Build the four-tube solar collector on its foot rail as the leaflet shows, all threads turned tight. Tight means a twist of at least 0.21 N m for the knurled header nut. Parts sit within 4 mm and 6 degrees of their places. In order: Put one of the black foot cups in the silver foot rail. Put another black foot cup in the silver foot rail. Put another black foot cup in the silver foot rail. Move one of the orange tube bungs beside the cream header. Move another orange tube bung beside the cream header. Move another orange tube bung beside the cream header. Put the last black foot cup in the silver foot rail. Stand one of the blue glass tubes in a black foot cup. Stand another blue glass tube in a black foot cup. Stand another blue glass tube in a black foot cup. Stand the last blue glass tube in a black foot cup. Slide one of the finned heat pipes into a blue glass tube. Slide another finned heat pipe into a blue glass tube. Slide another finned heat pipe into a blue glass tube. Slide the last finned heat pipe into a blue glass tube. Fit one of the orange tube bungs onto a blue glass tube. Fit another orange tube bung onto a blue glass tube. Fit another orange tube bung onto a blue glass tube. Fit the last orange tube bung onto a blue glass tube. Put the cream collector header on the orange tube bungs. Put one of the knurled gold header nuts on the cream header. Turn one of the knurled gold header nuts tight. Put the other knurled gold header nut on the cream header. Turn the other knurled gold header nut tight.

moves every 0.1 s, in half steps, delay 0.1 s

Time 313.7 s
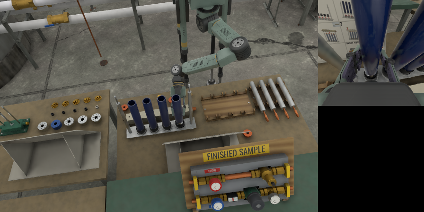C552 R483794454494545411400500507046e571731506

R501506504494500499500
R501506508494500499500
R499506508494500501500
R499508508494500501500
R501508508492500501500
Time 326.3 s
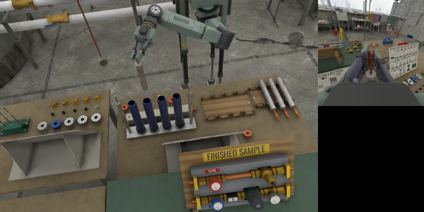C552 R443682453466516407406490533012e547711506

R407484484474510497500e442500498
R425492486478508495500e454500500
R457508492486506496500
R480518495
R494518497498502500500
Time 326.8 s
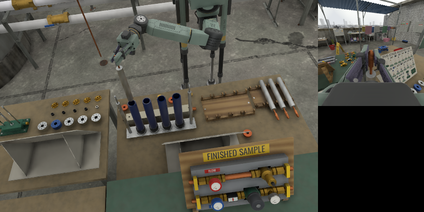C552 R423680450460500408408500540012e533710505

hold
hold
hold
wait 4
R502502500
R502506502
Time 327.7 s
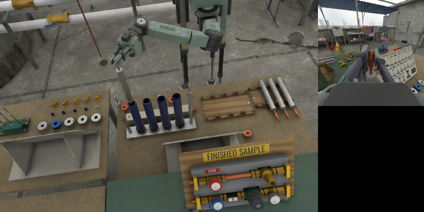C552 R423682450459500409409500541012e533712505

R502510502
R500512502
R500512500
R500512500
R500512500
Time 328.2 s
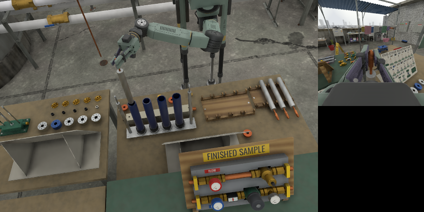C552 R423684450459500409409500541012e534713504

R500512500
R500512500
R500512500
R500510500
hold
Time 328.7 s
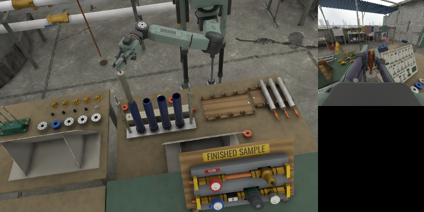C552 R423687450459500409409500541012e534715503

hold
hold
R500534502e508510497
R500572502e513532490
R500600498e514548486
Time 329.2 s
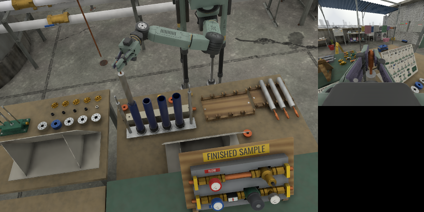C552 R423690450459500409409500541012e535716503

R500606498e510550487
R500614500e512558487
R500614500e508562489
R500612500502500498500e505556493
R500612500e503558494
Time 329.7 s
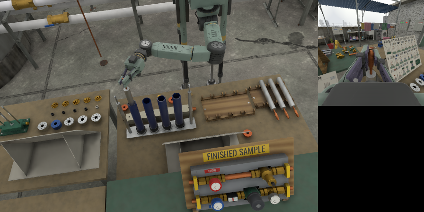C552 R423718450459499409409500541012e538731500

R500608500e501556496
R500608500e503558496
R500594500
R500570500e502534500
R500540502
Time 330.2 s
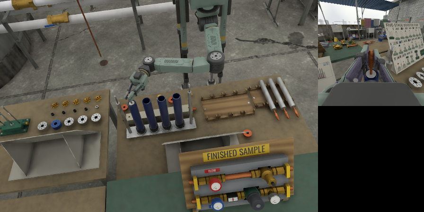C552 R423746450459500409409500541012e538746499

hold
hold
hold
R500502498
R500506500
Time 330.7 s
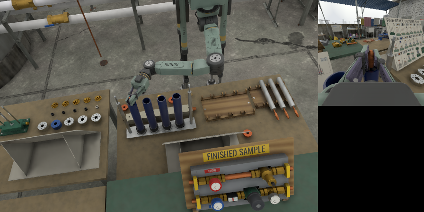C552 R423751450459500409409500541012e538748499

R500508500
R500506500
R500504500
R500502500500500500512
hold
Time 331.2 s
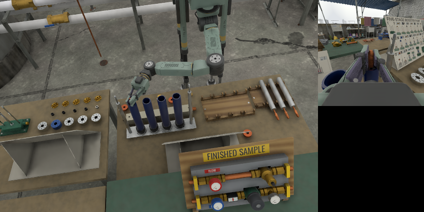C552 R423753450459500409409500541012e538749499

hold
hold
R501500504
R509494521
R519488541
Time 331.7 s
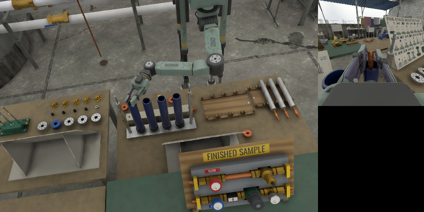C552 R423753451459500409409500541024e538749499

R522486549e516494500
R520488545e514490500
R512492528
hold
hold
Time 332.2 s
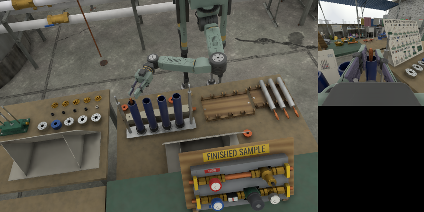C552 R428750461459500409409500541024e542748499

hold
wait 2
B497503500
B489510500
B479518500
B474523500
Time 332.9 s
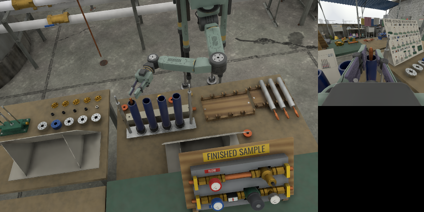C552 R429751462459501409409500541024e543748501

B479520500
B489511500
hold
hold
hold
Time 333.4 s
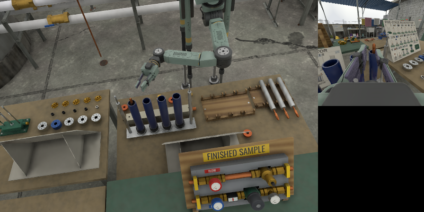C552 R436750472459500409409500541024e550748510

hold
hold
hold
R534510502508496497510
R568520507519492494500e548502504
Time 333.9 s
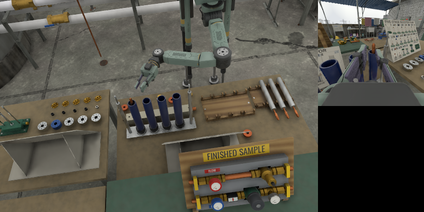C552 R436750471459501409409500541024e549748510

R594528508527490491500e572496507
R602530507530488490500e575498512
R606534508532486490500e579502514
R608534508532486490500e576504520
R610536506532486490500e578506522
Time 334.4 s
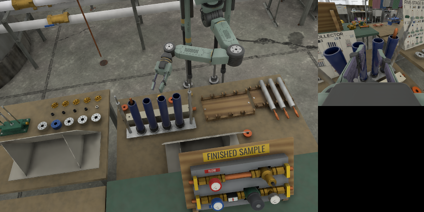C552 R461758474469526409405499531034e566748512

R610536504532486490500e577506528
R609538502534486490500e576510532
R607532500533486492500e574506536
R609540498533486492500e573512540
R605536496531486492500e567510541
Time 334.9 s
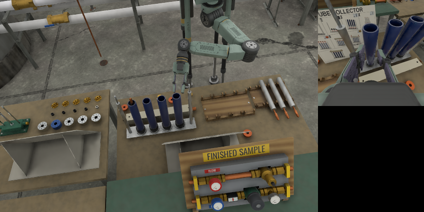C552 R489767475483553417402499520034e587750520

R606536494533486492500e565510543
R608534492533486492500e563510544
R606536490533488494500e557510546
R606536488533488494500e553510545
R603534487531486496500e545508542
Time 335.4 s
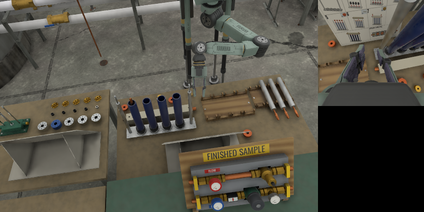C552 R517777473495576435400500509034e604753531

R605536485531486496500e537506539
R607538486531488496500e535504539
R603536485527490495500
R603534485525490495500
R603536485525490495500
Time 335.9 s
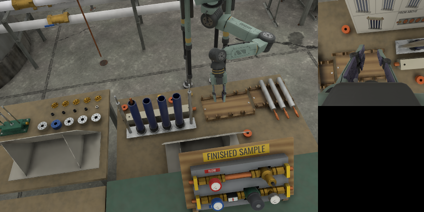C552 R544786469503590457400503499034e614755542

R603536485525490495500e517496522
R603536485523492495500e516494520
R605534483519494494500e516494520
R603536483517494494500e512496516
R603534483517494494500
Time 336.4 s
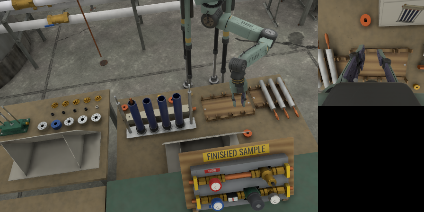C552 R571796465509597476401508493034e619756549

R603534483515496494500
R605536483515496496500
R605536483513496496500e502498502
R599534483513498496500e499490496
R599534481513498494500
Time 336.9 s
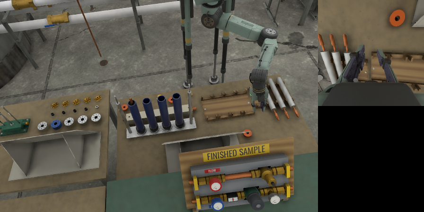C552 R598805460513599491401512490034e620756551

R597534482511498493500
R593532484511496495500
R575524486509498495500
R550516488
R525508493503500496500
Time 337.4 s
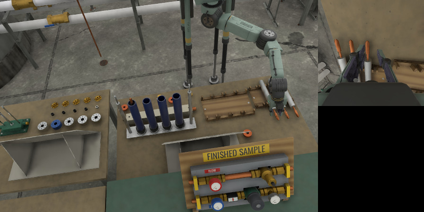C552 R621813457516599502402517490034e617755546

R510504497
hold
hold
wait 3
R498500500
hold
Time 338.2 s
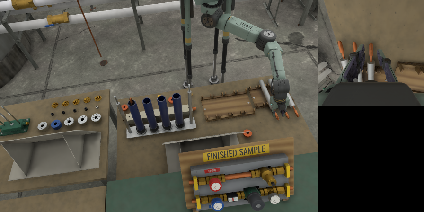C552 R623814456518598502402518490034e616755545

hold
hold
R504522501e500506502
R506542501e499514506
R508552501e497520504
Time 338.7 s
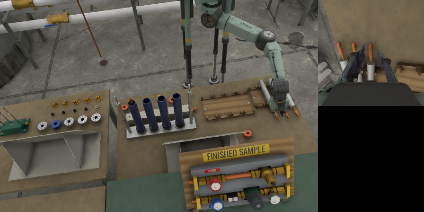C552 R624817456518598502402518490034e616756545

R508544501
R506536501498500502500
R504528501
R502516500
hold
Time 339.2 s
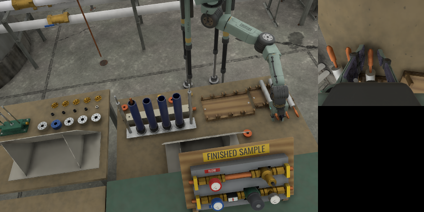C552 R625827456517599502402517490034e616761546

hold
R502500500500500498466
R502500500
hold
hold
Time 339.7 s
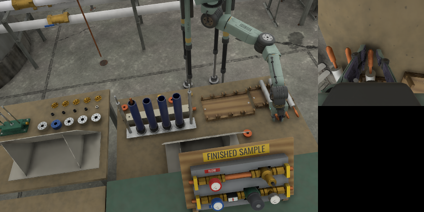C552 R625827456518598502402518490024e616761546

hold
hold
hold
hold
hold
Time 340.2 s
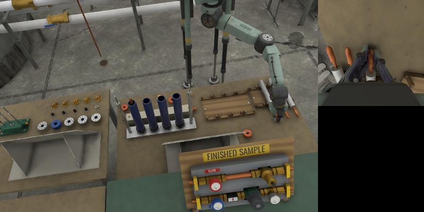C552 R625827456518598502402518490012e616761546

hold
R499472504488500500500
R499442508474500499500
R500420514466500498500e554486582
R497418520464500497500e549488585
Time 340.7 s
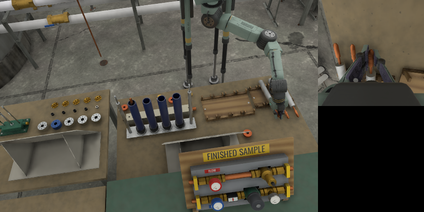C552 R625819457519598489402517488012e620760552

R497416526462500497500e545492591
R496416530462500497500e537498590
R495416536462500497500e530504593
R495422540464500497500e523508590
R496420548464500497500
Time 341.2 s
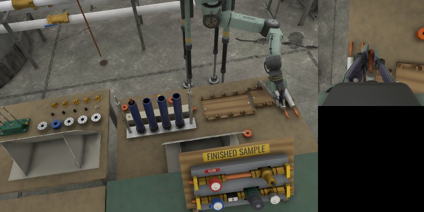C552 R624797465522587456403516482012e631759576

R495418552464500497500
R495410552466500498500
R494402546470500498500e503500569
R485396536476502499500e504484547
R470398526480502499500e505480527
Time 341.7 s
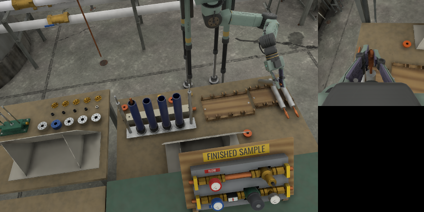C552 R623773478524569431403512477012e634763599

R447414507486504500500e505476493
R424428492488508502500e504470470
R408436482492510503500e504468450
R406442482492508503500e502466442
R404444479491508505500e500462439
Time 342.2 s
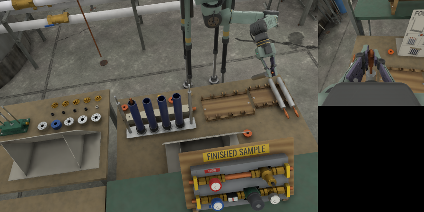C552 R605753478519560422402508481012e635756597

R404442479491510505500
R404442481493510505500
R404444481493508505500
R404444481493508505500e485452429
R403444483493508505500e479444431
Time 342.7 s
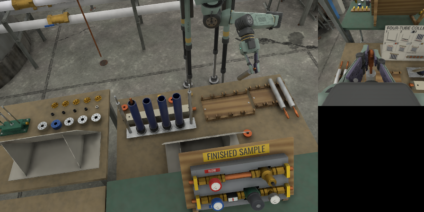C552 R580738473511555417401502488012e633747579

R403444485495508505500e473446428
R403446485495508505500e467448427
R403444483495508505500e463448429
R401444485493506505500e459448430
R401446485495506505500e451450429
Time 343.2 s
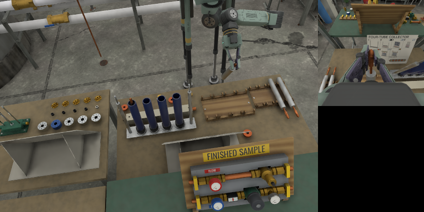C552 R555723469503552414400497495012e626732561

R399444485495508505500e448448435
R403444485495508505500e445450440
R403444487493506507500e441452444
R403446487495506507500e436454447
R403446487495508505500e434456451
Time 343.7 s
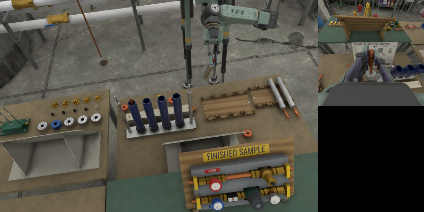C552 R529709465496547412400491500012e612719544

R401444485495508505500e429456454
R403446485493506505500e429458460
R401446485493506505500e420476451
R401446487493508505500e416490449
R399450487491510505500e417494455
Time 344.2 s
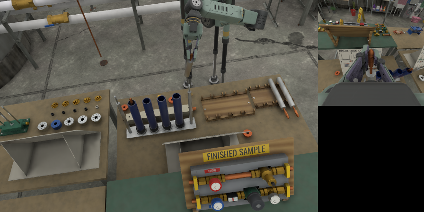C552 R503695461488543411401487507012e592708531

R399454485485512504500e417506457
R395458484482514502500e420508461
R395466484478514501500e427506470
R393470484474516499500e427520468
R393474484470518498500
